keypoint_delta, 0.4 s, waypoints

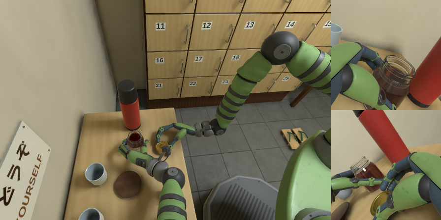R 30 695 349, -69 34 -64, -71 -13 70, 56, tips 15 5 146, 23 73 144, 6 79 144. L -89 684 358, -18 53 83, 98 14 12, 68, tips 13 2 147, 23 -81 144, 6 -82 144. Camera 720, 4 78 62, 100 -5 0

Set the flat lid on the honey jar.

R549446497504499503519502477t500503501i500500500m500496500 L526476490484498498510502499t503469502i498525494m500515496
